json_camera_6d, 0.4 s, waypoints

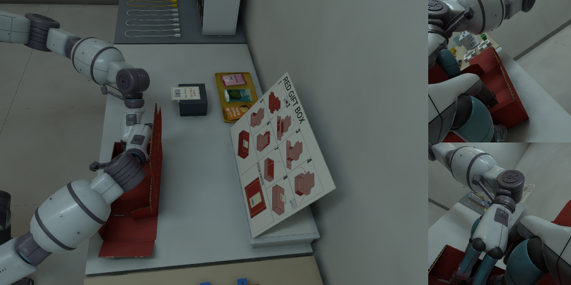R -233 8 1075, 0 20 98, 19 -96 20, 32, tips 22 32 153, 30 84 155, 6 84 154. L -291 27 1136, -8 63 77, -11 -78 62, 4, tips 21 -48 151, 30 -71 153, 6 -73 152. Base. Camera 953, 8 -63 -77
{"right": {"position": [-0.233, 0.008, 1.075], "rotation": [-0.983, -0.181, 0.041, 0.185, -0.962, 0.201], "gripper": 0.032, "thumb": [0.022, 0.032, 0.153], "index": [0.030, 0.084, 0.155], "middle": [0.006, 0.084, 0.154]}, "left": {"position": [-0.291, 0.027, 1.136], "rotation": [-0.991, 0.036, -0.131, -0.110, -0.778, 0.619], "gripper": 0.004, "thumb": [0.021, -0.048, 0.151], "index": [0.030, -0.071, 0.153], "middle": [0.006, -0.073, 0.152]}, "base": [0.000, 0.000, 0.000]}

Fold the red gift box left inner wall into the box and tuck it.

{"right": {"position": [-0.234, 0.021, 1.087], "rotation": [-0.969, -0.234, 0.082, 0.246, -0.949, 0.197], "gripper": 0.031, "thumb": [0.022, 0.033, 0.153], "index": [0.030, 0.084, 0.155], "middle": [0.006, 0.084, 0.154]}, "left": {"position": [-0.293, 0.029, 1.142], "rotation": [-0.991, 0.025, -0.132, -0.103, -0.777, 0.622], "gripper": 0.000, "thumb": [0.022, -0.051, 0.150], "index": [0.030, -0.066, 0.151], "middle": [0.006, -0.069, 0.150]}, "base": [0.001, 0.000, 0.000]}
